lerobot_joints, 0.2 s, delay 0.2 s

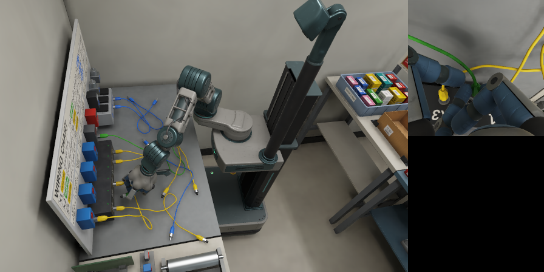R joints 20 -80 30 101 20 32 -13, 535 291 888, 37 7 -93, 46 85 25, 33, tips 0 -31 128, -24 0 98, 0 20 154, -21 0 155. Torso joints 570. Base. Camera 414 835 1916, -15 -62 -77, -99 12 10
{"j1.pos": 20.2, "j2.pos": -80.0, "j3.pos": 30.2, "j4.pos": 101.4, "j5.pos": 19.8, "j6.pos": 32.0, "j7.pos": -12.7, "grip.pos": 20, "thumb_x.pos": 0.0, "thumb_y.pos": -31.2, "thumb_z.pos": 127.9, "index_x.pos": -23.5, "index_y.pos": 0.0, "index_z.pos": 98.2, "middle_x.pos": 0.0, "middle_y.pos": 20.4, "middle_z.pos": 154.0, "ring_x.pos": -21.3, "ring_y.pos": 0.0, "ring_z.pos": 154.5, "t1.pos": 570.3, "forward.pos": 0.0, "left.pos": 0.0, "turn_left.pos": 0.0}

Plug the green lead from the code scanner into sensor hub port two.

{"j1.pos": 18.2, "j2.pos": -79.0, "j3.pos": 32.8, "j4.pos": 99.7, "j5.pos": 24.2, "j6.pos": 30.7, "j7.pos": -5.5, "grip.pos": 11, "thumb_x.pos": 0.0, "thumb_y.pos": -31.3, "thumb_z.pos": 128.0, "index_x.pos": -23.4, "index_y.pos": 0.0, "index_z.pos": 98.4, "middle_x.pos": 0.0, "middle_y.pos": 10.0, "middle_z.pos": 148.8, "ring_x.pos": -10.6, "ring_y.pos": 0.0, "ring_z.pos": 149.1, "t1.pos": 570.3, "forward.pos": 0.2, "left.pos": 0.0, "turn_left.pos": 0.0}
